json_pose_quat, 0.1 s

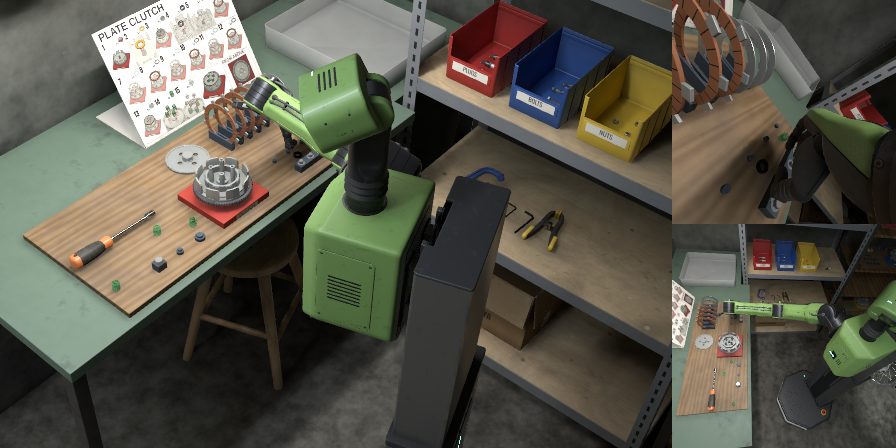R 411 -624 910, -25 0 -97, -15 -99 3, 16, tips 17 25 107, 17 69 107, 6 44 74, -10 40 67. Base. Camera -255 1018 2317, 24 -69 -69, -93 -36 4
{"arm": {"position": [0.411, -0.624, 0.910], "rotation": [0.008, 0.989, -0.077, -0.125], "gripper": 0.016, "thumb": [0.017, 0.025, 0.107], "index": [0.017, 0.069, 0.107], "middle": [0.006, 0.044, 0.074], "ring": [-0.010, 0.040, 0.067]}, "base": [0.000, 0.000, 0.000]}

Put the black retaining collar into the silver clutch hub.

{"arm": {"position": [0.411, -0.624, 0.902], "rotation": [0.011, 0.990, -0.042, -0.134], "thumb": [0.017, 0.025, 0.106], "index": [0.017, 0.069, 0.108], "middle": [0.006, 0.044, 0.075]}}
